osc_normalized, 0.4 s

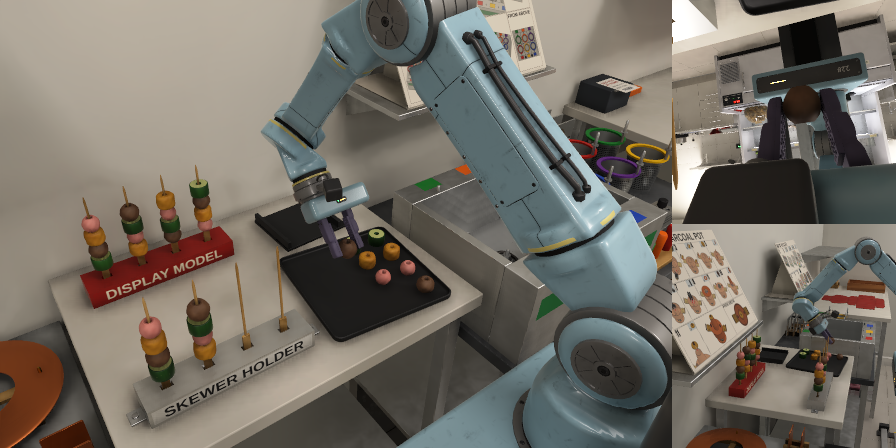R 461 84 147, -65 0 -76, 0 -100 0, 29. Base. Camera -94 481 669, 67 -47 -57, -57 -82 0

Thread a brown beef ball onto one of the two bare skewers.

[0.128, 0.407, 0.342, 0.000, 0.000, 0.000, 0.35, 0.000, 0.000, 0.000]
